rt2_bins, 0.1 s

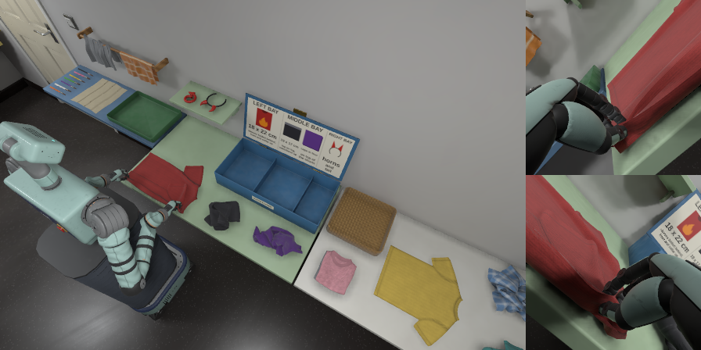R 296 -182 24, 37 0 -93, 93 0 37, 0, tips 12 36 103, 20 46 104, 2 47 105. L 297 189 24, 37 0 -93, -93 0 -37, 0, tips 13 -38 102, 18 -49 105, 2 -46 104. Base. Camera -81 -924 1385, 48 28 -83, 51 -86 1

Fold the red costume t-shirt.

0 126 128 128 129 124 128 255 128 128 128 128 128 128 128 128 128 126 128 128 128 124 128 255 128 128 128 128 128 128 128 128 128 128 128 128
